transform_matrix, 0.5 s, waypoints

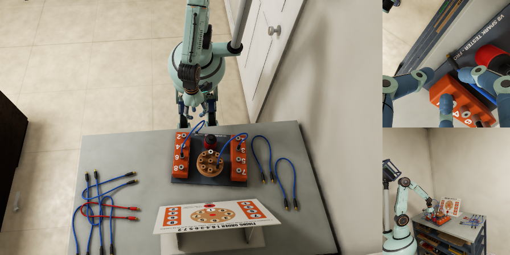R 335 -50 134, 15 9 -98, 97 15 16, 34, tips 0 -25 147, 22 13 146, -22 12 147. Base. Camera 1010 -122 1213, -49 4 -87, 8 100 0
matrix: -0.166 0.974 0.151 0.335 0.984 0.154 0.087 -0.050 0.062 0.163 -0.985 0.134; gripper: 0.034; thumb: 0.000 -0.025 0.147; index: 0.022 0.013 0.146; middle: -0.022 0.012 0.147
base: 0.000 0.000 0.000

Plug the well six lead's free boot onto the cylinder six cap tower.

matrix: -0.586 0.800 -0.129 0.373 0.759 0.598 0.259 -0.062 0.285 0.054 -0.957 0.084; thumb: 0.000 -0.024 0.147; middle: -0.022 0.013 0.146
